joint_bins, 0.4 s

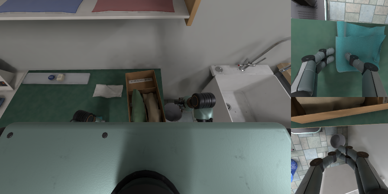R joints -24 4 139 6 -101 4, 325 -232 157, 25 5 -97, 97 0 25, 0, tips 0 -4 145, 12 5 146, -12 4 146. L joints -38 29 120 19 -81 -74, 221 344 24, 0 7 -100, -1 100 7, 26, tips 0 22 145, 12 -21 147, -12 -21 147. Torso joints 851. Base. Head 0 66. Camera 110 1 770, 41 0 -91, 0 -100 0

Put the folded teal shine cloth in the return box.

128 127 128 128 128 128 1 128 128 128 128 128 128 128 128 128 129 126 124 127 130 126 52 128 128 128 128 128 128 128 128 128 128 128 128 128 128 128
